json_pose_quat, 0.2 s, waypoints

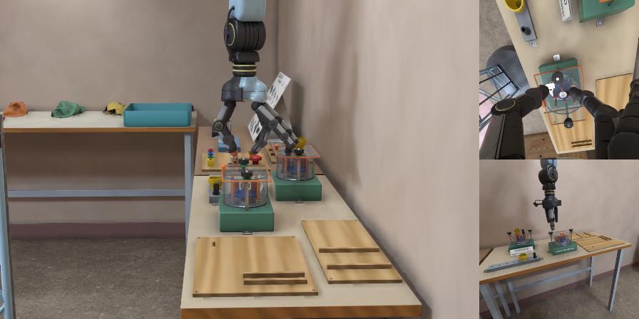R 547 -44 177, 0 0 -100, 86 -51 0, 37, tips 0 -31 176, 30 124 157, 0 29 178, -30 125 157. Camera 5 -1648 484, 31 93 -20, 95 -31 0
{"arm": {"position": [0.547, -0.044, 0.177], "rotation": [0.001, 0.870, 0.493, -0.001], "gripper": 0.037, "thumb": [0.000, -0.031, 0.176], "index": [0.030, 0.124, 0.157], "middle": [0.000, 0.029, 0.178], "ring": [-0.030, 0.125, 0.157]}}

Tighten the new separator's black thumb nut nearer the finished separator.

{"arm": {"position": [0.551, -0.032, 0.170], "rotation": [0.002, 0.827, 0.562, -0.001], "index": [0.030, 0.124, 0.158], "ring": [-0.030, 0.124, 0.157]}}
